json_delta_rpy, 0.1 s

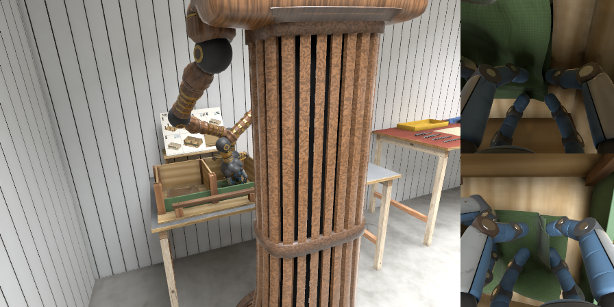R 554 31 62, 20 -31 -93, -67 64 -36, 44, tips 0 -32 179, 32 0 179, 0 32 178, -32 0 179. L 669 25 54, 0 0 -100, 72 69 0, 44, tips 0 31 179, 32 0 179, 0 -32 179, -31 0 179. Base. Camera -782 474 683, 91 -28 -30, -31 -95 -7

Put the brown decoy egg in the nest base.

{"right": {"position": {"x": -2.2, "y": -0.1, "z": 3.7}}, "left": {"position": {"x": 0.5, "y": 0.3, "z": 4.2}}}
